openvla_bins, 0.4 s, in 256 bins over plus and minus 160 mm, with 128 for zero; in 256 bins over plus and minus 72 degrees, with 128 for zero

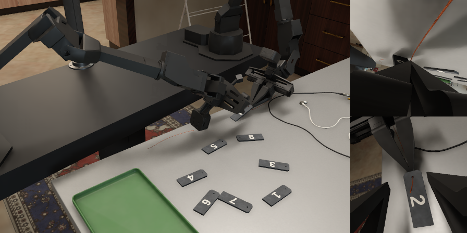R 185 -45 949, 64 18 74, 58 51 -63, 40. L 223 -34 990, -62 76 -21, 69 40 -60, 0. Camera 535, 0 -84 -54

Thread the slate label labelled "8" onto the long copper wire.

100 118 86 120 127 119 209 128 128 128 128 128 128 0
